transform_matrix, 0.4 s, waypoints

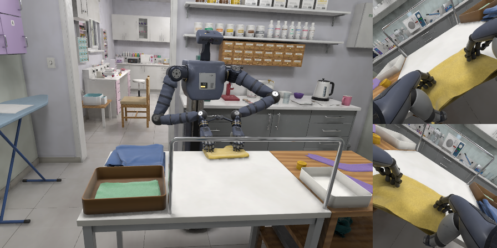R 412 -68 22, 16 11 -98, 97 -18 14, 71, tips 15 3 124, 22 90 126, 4 89 125, -13 91 122, -28 92 108. L 432 81 22, 11 -17 -98, -97 18 -14, 73, tips 15 -3 125, 21 -90 125, 4 -91 125, -12 -91 122, -28 -93 108. Base. Camera 1665 -623 614, -91 28 -31, 28 96 4
right matrix: 0.156 0.974 0.163 0.412 0.978 -0.176 0.114 -0.068 0.139 0.142 -0.980 0.022; gripper: 0.071; thumb: 0.015 0.003 0.124; index: 0.022 0.090 0.126; middle: 0.004 0.089 0.125; ring: -0.013 0.091 0.122; little: -0.028 0.092 0.108
left matrix: -0.197 -0.974 0.113 0.432 -0.970 0.177 -0.166 0.081 0.142 -0.142 -0.980 0.022; gripper: 0.073; thumb: 0.015 -0.003 0.125; index: 0.021 -0.090 0.125; middle: 0.004 -0.091 0.125; ring: -0.012 -0.091 0.122; little: -0.028 -0.093 0.108
base: 0.000 0.000 0.000

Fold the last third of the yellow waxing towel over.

right matrix: 0.156 0.974 0.162 0.413 0.978 -0.175 0.114 -0.068 0.140 0.141 -0.980 0.022; gripper: 0.072; index: 0.021 0.090 0.126; middle: 0.004 0.091 0.125; ring: -0.013 0.090 0.122; little: -0.028 0.092 0.109
left matrix: -0.197 -0.974 0.112 0.429 -0.970 0.177 -0.166 0.082 0.142 -0.141 -0.980 0.022; thumb: 0.015 -0.003 0.124; index: 0.021 -0.091 0.125; middle: 0.005 -0.090 0.126; ring: -0.012 -0.091 0.121
